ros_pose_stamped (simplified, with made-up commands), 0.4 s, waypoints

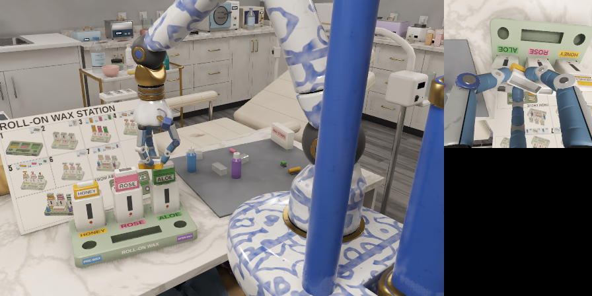R 435 173 216, 0 0 -100, 62 78 -1, 23, tips 0 -19 146, 17 9 146, -17 10 146. Base. Camera -368 572 622, 74 -55 -39, -59 -81 1
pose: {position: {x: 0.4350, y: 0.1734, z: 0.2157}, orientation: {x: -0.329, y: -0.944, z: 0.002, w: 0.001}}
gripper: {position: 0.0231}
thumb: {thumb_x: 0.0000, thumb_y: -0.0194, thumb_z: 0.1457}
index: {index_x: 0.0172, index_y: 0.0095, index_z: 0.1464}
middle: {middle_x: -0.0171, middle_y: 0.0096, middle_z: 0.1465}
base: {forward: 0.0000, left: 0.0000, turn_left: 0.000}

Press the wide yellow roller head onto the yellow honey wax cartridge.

pose: {position: {x: 0.5246, y: 0.3077, z: 0.2372}, orientation: {x: -0.132, y: -0.991, z: -0.003, w: -0.001}}
gripper: {position: 0.0081}
thumb: {thumb_x: 0.0000, thumb_y: -0.0127, thumb_z: 0.1429}
index: {index_x: 0.0052, index_y: 0.0055, index_z: 0.1404}
middle: {middle_x: -0.0041, middle_y: 0.0056, middle_z: 0.1405}
